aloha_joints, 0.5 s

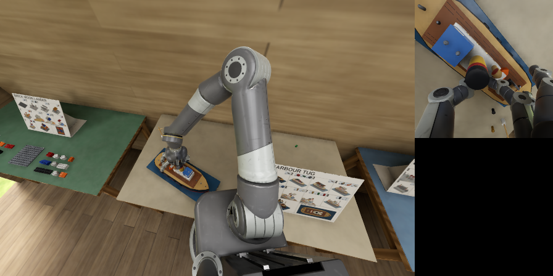R joints 4 44 46 125 -68 36 -17, 406 275 130, 1 8 -100, -6 100 8, 7, tips 0 -17 175, 30 95 176, 0 14 178, -30 95 176. Torso joints 887. Base. Camera 12 148 926, 57 -7 -82, -12 -99 0
[0.061, 0.765, 0.795, 2.188, -1.184, 0.627, -0.289, 0.05, 0.000, -0.017, 0.175, 0.030, 0.095, 0.176, 0.000, 0.014, 0.178, -0.030, 0.095, 0.176, 0.887, 0.000, 0.000, 0.000]

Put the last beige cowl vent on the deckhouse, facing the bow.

[0.061, 0.764, 0.793, 2.188, -1.185, 0.625, -0.287, 0.07, 0.000, -0.020, 0.175, 0.030, 0.095, 0.176, 0.000, 0.016, 0.178, -0.030, 0.095, 0.176, 0.887, 0.000, 0.000, 0.000]
